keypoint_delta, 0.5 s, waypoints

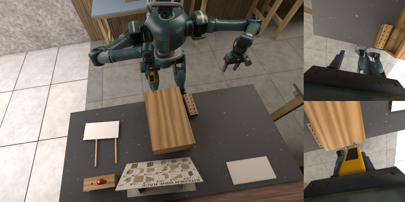R -68 784 605, 0 100 -2, -99 -1 -14, 42. L 418 792 639, -2 100 -2, -99 -2 -14, 58. Base. Camera 1105, -7 87 48, 100 8 0

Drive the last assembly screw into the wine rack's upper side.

R499516498491499500510499504 L500500498500500501500500501
